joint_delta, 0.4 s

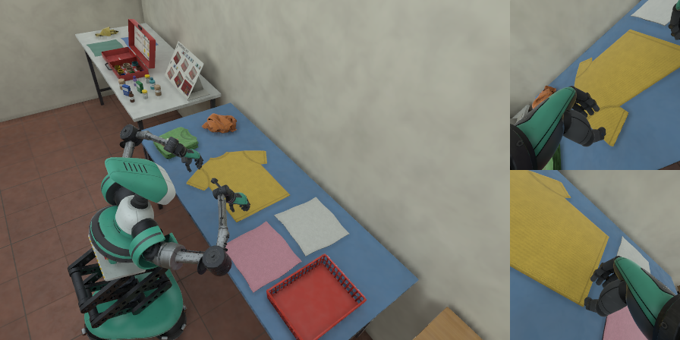R joints 145 54 -102 117 78 -77 64, 580 -151 80, -1 -1 -100, 100 1 -1, 34, tips 15 22 125, 21 70 126, 4 71 125, -12 71 122, -28 74 109. L joints 143 59 -81 127 87 -94 68, 492 148 152, 0 0 -100, -100 0 0, 34, tips 15 -22 125, 21 -71 126, 4 -71 125, -12 -71 122, -27 -74 109. Torso joints 53. Base. Camera -16 -1019 1395, 44 56 -70, 83 -56 7

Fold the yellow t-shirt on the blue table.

R481505490513474514514496t500502500i500499500m500499500r500499500l500498500 L456531466529441542504497t500498500i500501500m500501500r500501500l500503500 B500500500
